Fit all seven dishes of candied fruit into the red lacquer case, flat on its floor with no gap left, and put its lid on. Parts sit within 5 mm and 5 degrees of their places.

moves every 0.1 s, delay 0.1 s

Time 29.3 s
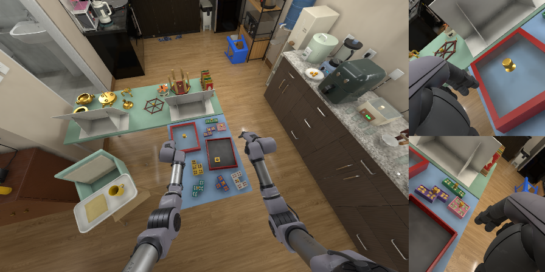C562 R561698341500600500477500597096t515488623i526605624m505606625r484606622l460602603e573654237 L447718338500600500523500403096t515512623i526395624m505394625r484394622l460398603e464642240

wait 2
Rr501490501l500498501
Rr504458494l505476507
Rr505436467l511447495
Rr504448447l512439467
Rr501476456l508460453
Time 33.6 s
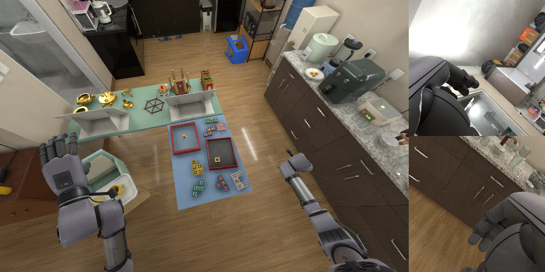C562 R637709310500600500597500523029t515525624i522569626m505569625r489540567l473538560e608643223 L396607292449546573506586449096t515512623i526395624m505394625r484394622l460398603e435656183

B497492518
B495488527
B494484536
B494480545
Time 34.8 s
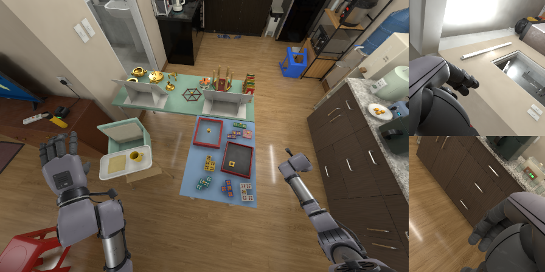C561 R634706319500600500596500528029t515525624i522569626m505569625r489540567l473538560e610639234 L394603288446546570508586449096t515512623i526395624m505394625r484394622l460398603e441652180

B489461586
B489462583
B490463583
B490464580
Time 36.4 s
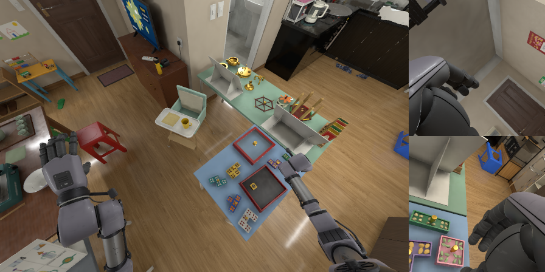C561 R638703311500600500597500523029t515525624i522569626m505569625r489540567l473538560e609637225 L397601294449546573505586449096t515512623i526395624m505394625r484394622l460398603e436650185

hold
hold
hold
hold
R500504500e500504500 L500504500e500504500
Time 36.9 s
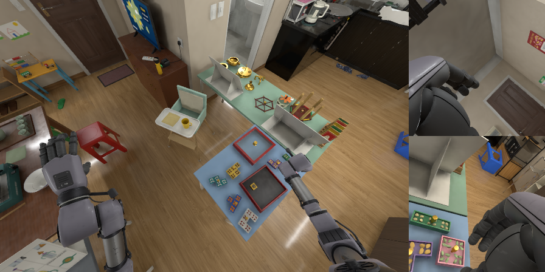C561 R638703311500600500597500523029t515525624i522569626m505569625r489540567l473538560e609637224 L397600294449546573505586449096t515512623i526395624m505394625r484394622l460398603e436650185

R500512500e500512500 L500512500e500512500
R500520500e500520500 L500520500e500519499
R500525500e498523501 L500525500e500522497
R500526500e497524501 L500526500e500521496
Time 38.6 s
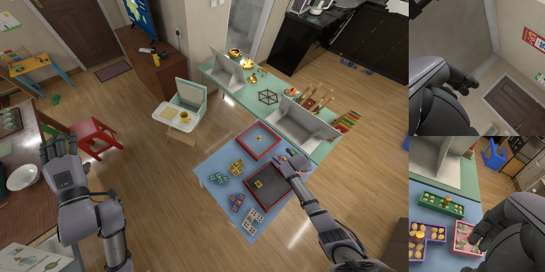C561 R639706308500600500597500523029t515525624i522569626m505569625r489540567l473538560e610640222 L398603291449546573505586449096t515512623i526395624m505394625r484394622l460398603e437653183

R515506500500498500500
R529515500500497500500
R541525501500496500500
R547532501500495500500 L500500500
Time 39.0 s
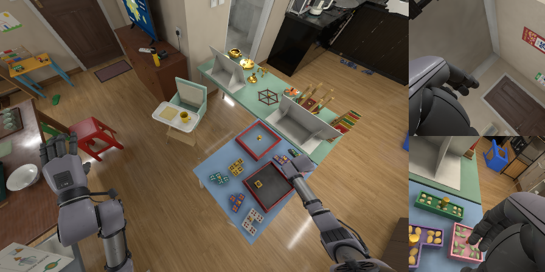C561 R648711308500600500597500526029t515525624i522569626m505569625r489540567l473538560e612638225 L398604291449546573505586449096t515512623i526395624m505394625r484394622l460398603e437653183

R545533501500495499500
R534526501500496499500
R522517500501497499500
R510508500
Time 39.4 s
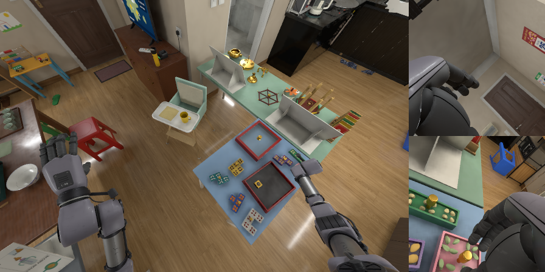C561 R664723309500600500595501532029t515525624i522569626m505569625r489540567l473538560e608638235 L398603291449546573505586449096t515512623i526395624m505394625r484394622l460398603e437653183

hold
R500501501500500500500
hold
R500500500
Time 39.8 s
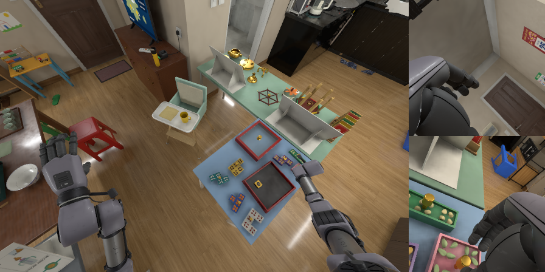C561 R666724309500600500594500533029t515525624i522569626m505569625r489540567l473538560e608638236 L398603291449546573505586449096t515512623i526395624m505394625r484394622l460398603e437653183

R500501500i500498500m500499501
R500505500t500504501i499494500m500496501
R500510500m500495500
R500514500i499494500m500494500
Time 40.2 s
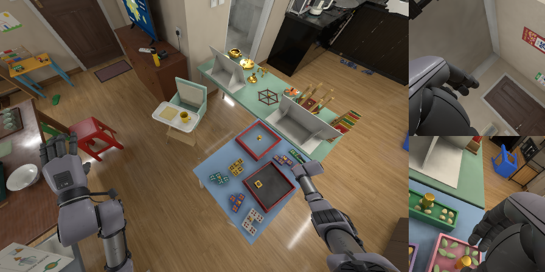C561 R666726309500600500594500533025t515527624i522566626m505567626r489540567l473538560e606638238 L398603291449546573505586449096t515512623i526395624m505394625r484394622l460398603e437653183

R500513500t500505500i499494500m500494500
R499508500t500506500i499494500m500495500
Rt500506500i499494500m500494500
Rt500506500i500497500m500494500
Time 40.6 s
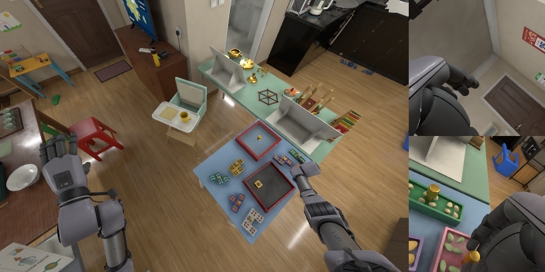C561 R666730309500600500594500533012t515532625i521559626m505560626r489540567l473538560e603639243 L398603291449546573505586449096t515512623i526395624m505394625r484394622l460398603e437653183

Rt500501499i500499499m500494499
Rt500507498i500495498m500497498r500500499l500500499
R500501500t501516494i499490496m500494496r500500497l500500498
Rt502522492i499488496m500493495l500500497
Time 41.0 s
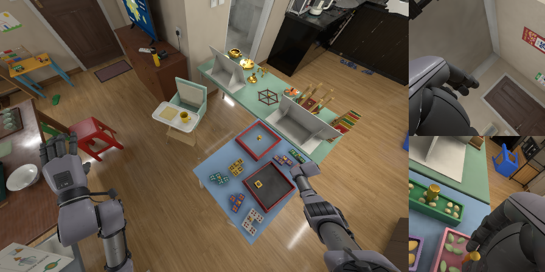C561 R666730309500600500594500533009t515533625i521557625m505557625r489540566l473538560e603639243 L398604291449546573505586449096t515512623i526395624m505394625r484394622l460398603e437653183

R500500500i499490497r500500497
Rt502520493r500500497l500500497
Ri499489496r500500497
R501499500m500492497r500500497l500500498
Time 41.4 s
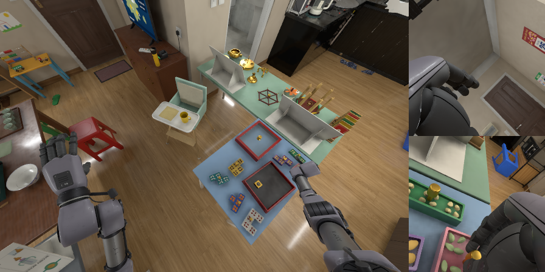C561 R666730309500600500594500533007t515535624i521557626m505557625r489540562l473538556e603639243 L398603291449546573505586449096t515512623i526395624m505394625r484394622l460398603e437653183

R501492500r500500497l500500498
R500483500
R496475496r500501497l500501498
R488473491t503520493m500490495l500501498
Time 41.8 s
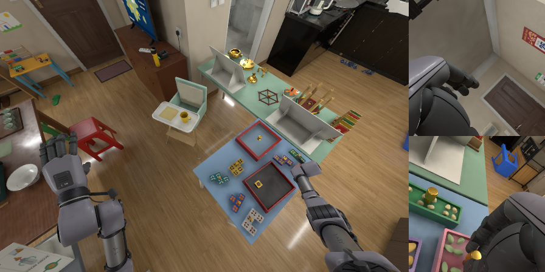C561 R666726309500600500594500533006t515535624i521556625m505558626r489540559l473538554e608638235 L398603291449546573505586449096t515512623i526395624m505394625r484394622l460398603e437653183

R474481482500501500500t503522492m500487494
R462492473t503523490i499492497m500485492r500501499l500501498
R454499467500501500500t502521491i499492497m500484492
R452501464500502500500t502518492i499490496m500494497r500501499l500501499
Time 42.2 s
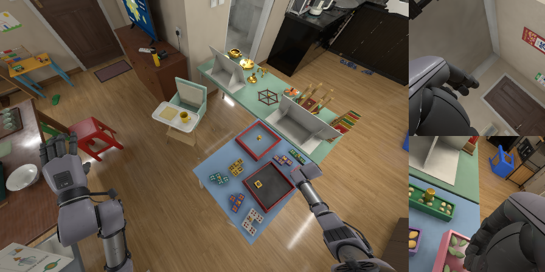C561 R653719300501600500595499532000t515544622i521552624m505549621r488542557l473539552e613637216 L398603291449546573505586449096t515512623i526395624m505394625r484394622l460398603e437653183

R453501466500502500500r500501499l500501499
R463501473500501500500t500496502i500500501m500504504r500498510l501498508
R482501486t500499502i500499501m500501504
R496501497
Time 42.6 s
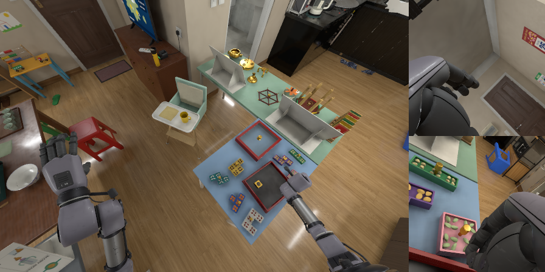C561 R637719288502600501595498530000t515542623i521553625m505550623r489540561l473538554e609639204 L398603291449546573505586449096t515512623i526395624m505394625r484394622l460398603e437653183

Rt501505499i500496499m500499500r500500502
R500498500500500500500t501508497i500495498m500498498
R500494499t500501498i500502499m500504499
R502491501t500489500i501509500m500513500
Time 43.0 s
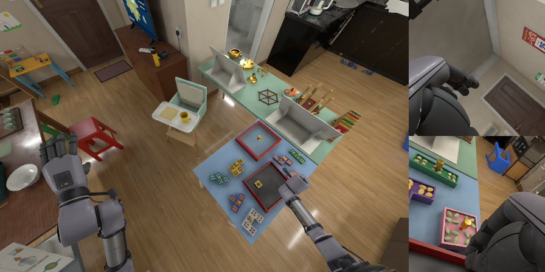C561 R636718287502600501595498530000t515542624i521552625m505550625r489540566l473537559e610638203 L398603291449546573505586449096t515512623i526395624m505394625r484394622l460398603e437653183

R509493506500501500500t500483501i501515501m500514501r500500501
R519499511500502501500i501515500m500514501
R533509519499504501500
R540515523499505501500
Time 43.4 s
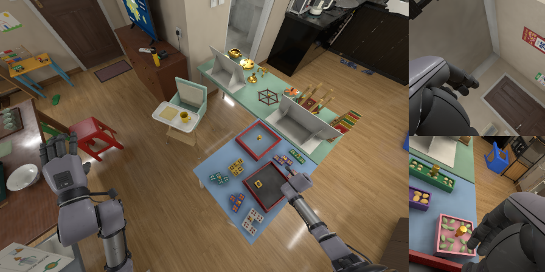C561 R642717291501600501596499528025t515527625i522566625m505566625r489540566l473537559e613637210 L398604291449546573505586449096t515512623i526395624m505394625r484394622l460398603e437653183

R532517520500504501500m500502500
R521515512
R509510505500501500500
hold
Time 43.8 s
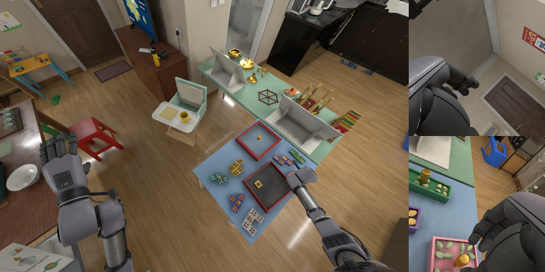C561 R654723298500600500597500523029t515525625i522569625m505569625r489540566l473537559e610639220 L398603291449546573505586449096t515512623i526395624m505394625r484394622l460398603e437653183

hold
hold
R500505499t500504500i500499501m500497500
R500510499t500506500i500496501m500495500
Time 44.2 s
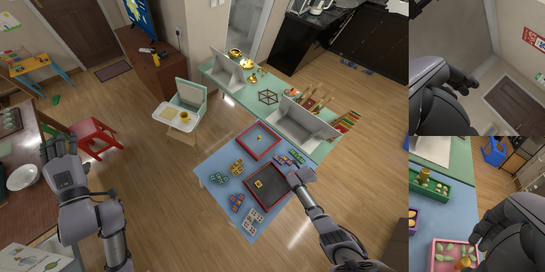C561 R654724298500600500597500523029t515525625i522569625m505569625r489540566l473537559e610640221 L398604291449546573505586449096t515512623i526395624m505394625r484394622l460398603e437653183

R499514500t500506500i500496500m500495500
R499514500t500505500i499493500m500495500
R500509500t500505500i499493500m500495500
Rt500505500m500495500
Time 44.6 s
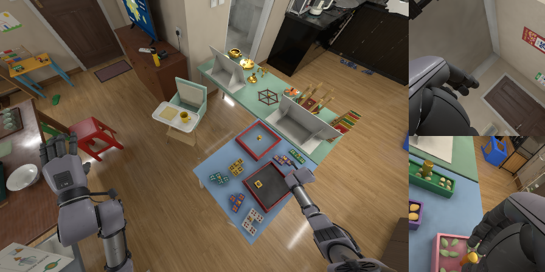C561 R654729298500600500597500523017t515532625i522564626m505563625r489540566l473537559e606642224 L398603291449546573505586449096t515512623i526395624m505394625r484394622l460398603e437653183

Rt500505500i499493500m500495500
Rt500500499i499493500m500495500
Rt500500499i500498499m500497500
Rt501512496i500494497m500496498r500500499
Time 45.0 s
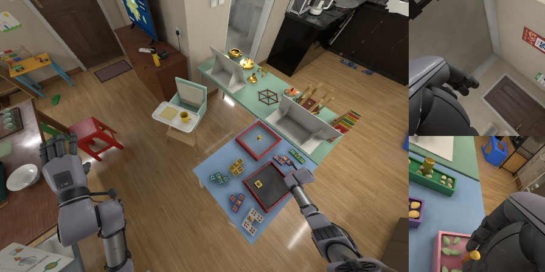C561 R654730298500600500597500523010t515533625i521558627m505558626r489540566l473537559e606642224 L398604291449546573505586449096t515512623i526395624m505394625r484394622l460398603e437653183

Rt503524492i499491496m500494496r500500497l500500498
Rt504530488i499487495m500490494
Rt504527489r500500497l500500497
Ri499485494m500489494r500500497
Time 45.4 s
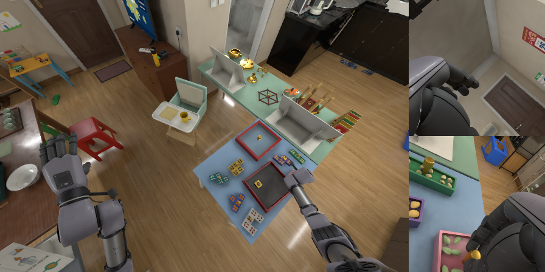C561 R654730298500600500597500523007t515536624i521558626m505558625r489540564l473537557e606642224 L398603291449546573505586449096t515512623i526395624m505394625r484394622l460398603e437653183

R500496500t503525490r500500497l500500498
R500489500r500500497l500500498
R498480499500501500500
R494472496500502500500t503522491i499487495m500490495r500501497l500501498
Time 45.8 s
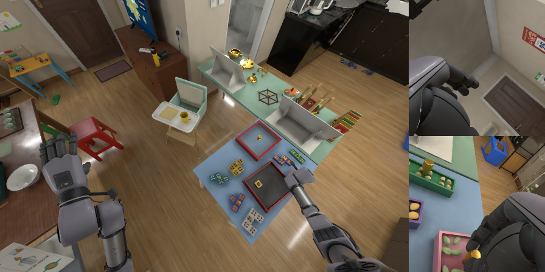C561 R654727297500600500597500523006t514536624i521558626m505558625r489540560l473537555e609640221 L398603291449546573505586449096t515512623i526395624m505394625r484394622l460398603e437653183

R484472490500504499500t503519493i499488496m500491496l500501498
R471483483500506499500t503521492i499487495m500490495r500501497l500501498
R461494477500508500500t504524490i499486494m500489494r500501498l500501498
R457499475500509500500t504525490i499485494m500488494
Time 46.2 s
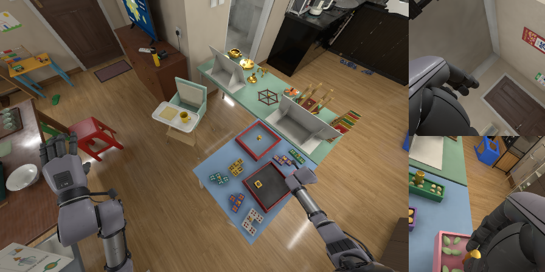C561 R645718292502600501599498516007t515536624i521558626m505558625r488541557l473538552e611639211 L398604291449546573505586449096t515512623i526395624m505394625r484394622l460398603e437653183

R464502478500508499500r500502499l500501499
R474504485500506499500l500501499
R485504492
hold
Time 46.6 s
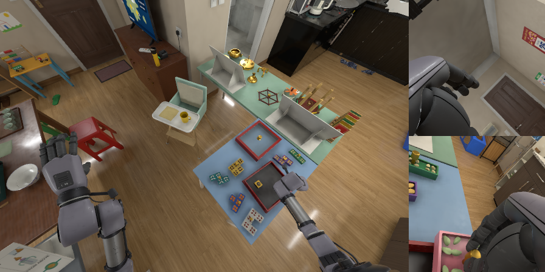C561 R632719284503600501600497506006t515536624i521558626m505558625r488543556l472540551e603643205 L398603291449546573505586449096t515512623i526395624m505394625r484394622l460398603e437653183

hold
hold
R500501500
R500503500501499501500
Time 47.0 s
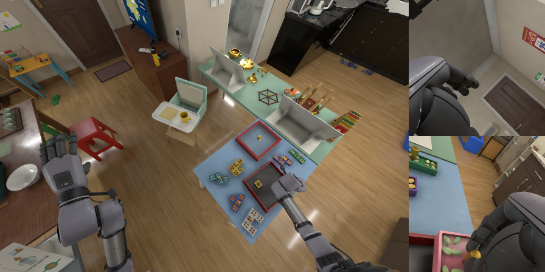C561 R631719284503600501600497506006t515536624i521558626m505558625r488543556l472540551e603643205 L398603291449546573505586449096t515512623i526395624m505394625r484394622l460398603e437653183

R499505500501498501500
R500504499
R500503500
R501503500
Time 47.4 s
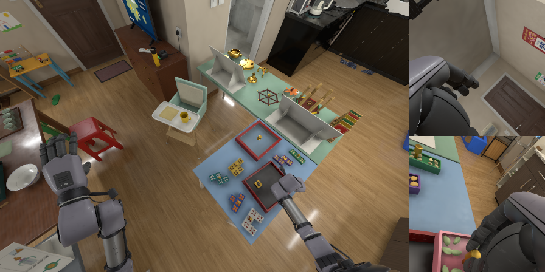C561 R631721284502600501600498507006t515536624i521558626m505558625r488543556l472540551e603643205 L398603291449546573505586449096t515512623i526395624m505394625r484394622l460398603e437653183

R500504500
R500505500
R500505500
R500505500
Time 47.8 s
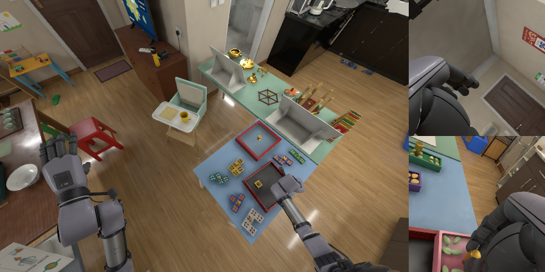C561 R631723284502600501600498507006t515536624i521558626m505558625r488543556l472540551e602644205 L398603291449546573505586449096t515512623i526395624m505394625r484394622l460398603e437653183

R500505500
R501506500
R501506500
R501505500
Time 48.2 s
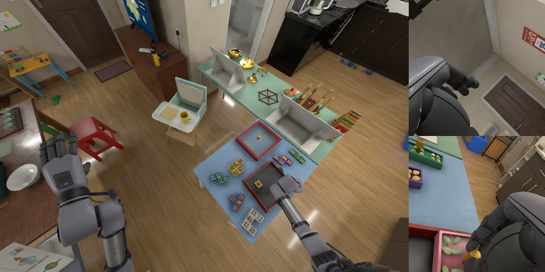C561 R631725284502600501600498507006t515536624i521558626m505558625r488543556l472540551e600645206 L398603291449546573505586449096t515512623i526395624m505394625r484394622l460398603e437653183

R501505500
R502505500
R502504500
R501503500
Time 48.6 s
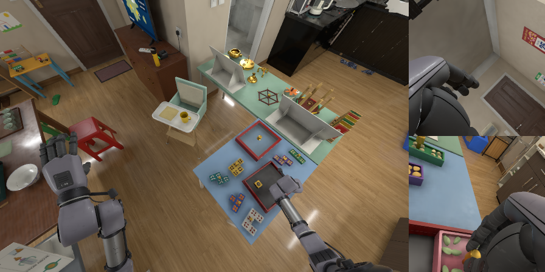C561 R632728284502600501600498507006t515536624i521558626m505557625r488543556l472540551e599645207 L398603291449546573505586449096t515512623i526395624m505394625r484394622l460398603e437653183

R501501500
R501499500
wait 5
R501500500t502517494i499490496m500493496
R501501500t500504499i500498499m500498499
R501500500t500499500i500501500m500501500
R500498499
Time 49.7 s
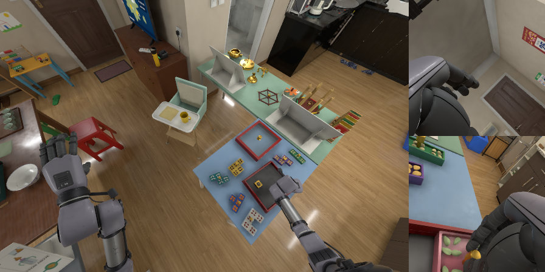C561 R632728284502600501600498507009t514534625i521559626m505558625r488543556l472540551e599645207 L398603291449546573505586449096t515512623i526395624m505394625r484394622l460398603e437653183

R500491499i500501500m500501500
R499484500t500500499i500501500m500501500
R494481503500497500500t500497500i500503500m500504500
R485484507500493500500t500493500i501507500m500507500r500498504l500499503
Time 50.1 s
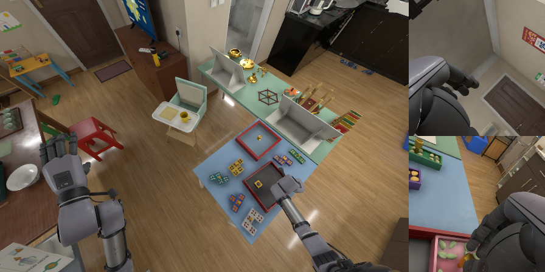C561 R631722284502600502600498509012t515534624i522561626m505560625r488543556l472540551e602644205 L398604291449546573505586449096t515512623i526395624m505394625r484394622l460398603e437653183

R469491514500487500500t500491500i501509500m500509500r500497506l501498505
R455497520500482500500r500497507l501498506
R447500524500479500500i500503500r500499506l500499505
R444501525499478500500r500500504l500500504
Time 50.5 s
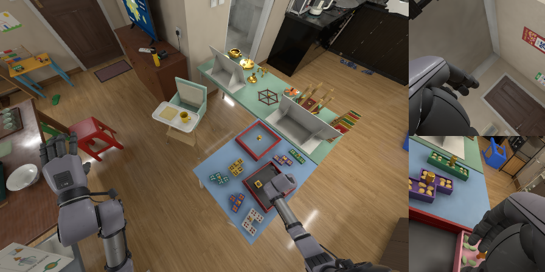C561 R614720292502600502595498532029t515525624i522569626m505569625r489540563l473538557e592648204 L398603291449546573505586449096t515512623i526395624m505394625r484394622l460398603e437653183

R443501526499477501500r500500503
R444501526500477501500
R443500526500476501500
R443500525500476501500
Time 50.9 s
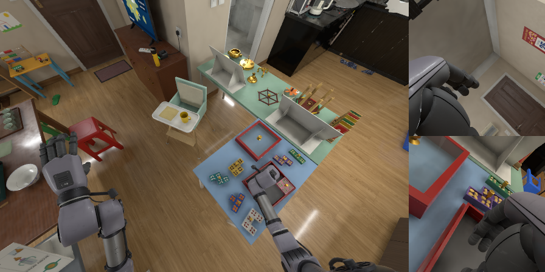C561 R590720303501600501578499562029t514525624i522569626m505569625r489540566l473538559e575653207 L398604291449546573505586449096t515512623i526395624m505394625r484394622l460398603e437653183

R443500525500477501500
R444501525500477500500
R446503525500477500500
R451506523500479501500
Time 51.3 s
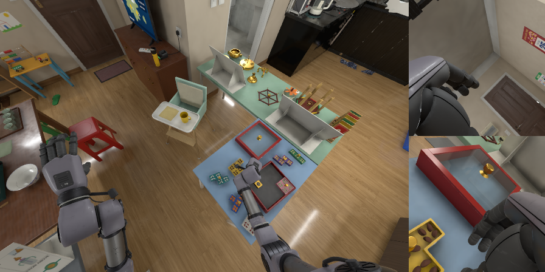C561 R567721314501600500553499585029t514525624i522569626m505569625r489540566l473538559e560655213 L398603291449546573505586449096t515512623i526395624m505394625r484394622l460398603e437653183

R464509516500485501500
R477510510500491501500
R489507504500496501500
hold
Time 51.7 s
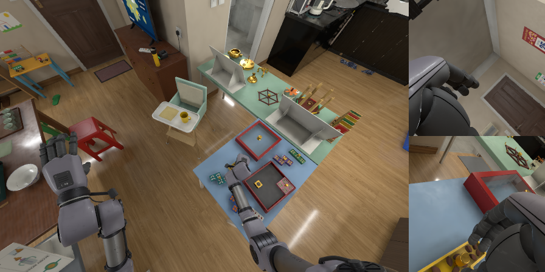C561 R555724319501600500539500592029t515525624i522569626m505569625r489540566l473538559e554654218 L398603291449546573505586449096t515512623i526395624m505394625r484394622l460398603e437653183

hold
R501500500500500500500
R501501501t500501500i500497499m500499500
R503504502t500504500i499494499m500495500
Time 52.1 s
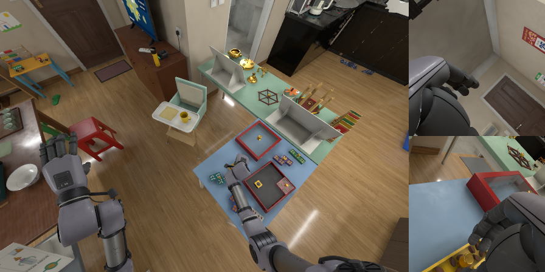C561 R555724319500600500539500592029t515525624i522568626m505569625r489540566l473538559e554654218 L398603291449546573505586449096t515512623i526395624m505394625r484394622l460398603e437653183

R505507503
R504512502t500504500i500496500m500495500
R501516500t500504500i500497500m500495500
R499511499t500504500i500497500m500495500
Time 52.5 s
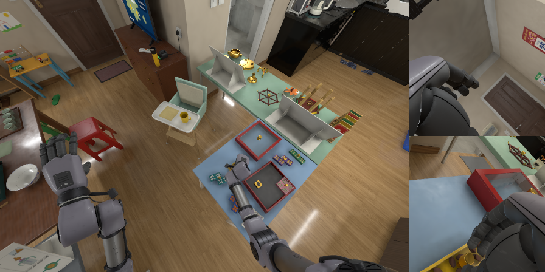C561 R557729319501600500539500592018t515529624i522562625m505563625r489540566l473538559e555654220 L398604291449546573505586449096t515512623i526395624m505394625r484394622l460398603e437653183

R500504500t500504500i500496500m500495500
Rt500504500m500495500
R500500500t500504500i500496500m500495500
Rt500499500i500501500m500495500
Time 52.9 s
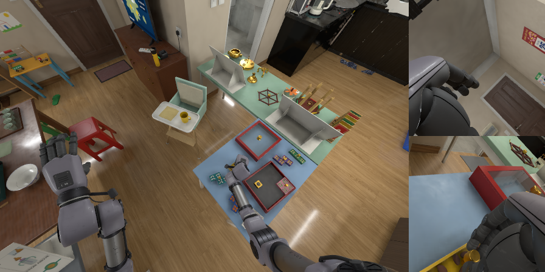C561 R556730320500600500539500592010t515533624i522559625m505557626r489540566l473538559e555654221 L398603291449546573505586449096t515512623i526395624m505394625r484394622l460398603e437653183

Rt501501500i500499500m500499500
Rt501511496i500495498m500496497r500500499l500500499
Rt502520493i499491497m500493495r500500497l500500497
Rt502518494i499493497m500493496
Rt502517494i499492497m500492496r500500497
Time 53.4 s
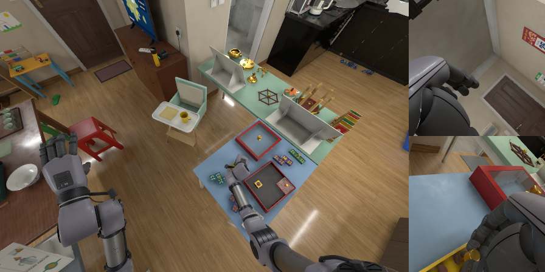C561 R556730319500600500539500592007t515535624i521559625m505556625r489540564l473538557e555654221 L398604291449546573505586449096t515512623i526395624m505394625r484394622l460398603e437653183

Rr500500497l500500498
Rt502517494i499491497l500500498
Rt502518494r500500497l500500498
R500499500r500501497l500501498
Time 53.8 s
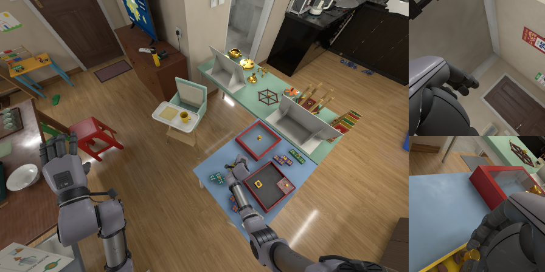C561 R556730319500600500539500592007t515535624i521559625m505556625r489540560l473538554e555654221 L398603291449546573505586449096t515512623i526395624m505394625r484394622l460398603e437653183

R500492500t502519493i499490497m500491496l500501498
R500483500500499500500r500501498l500501498
R502472499500496500500i499489496r500501498l500501498
R505465496500493500500t502520492i499488495m500490495
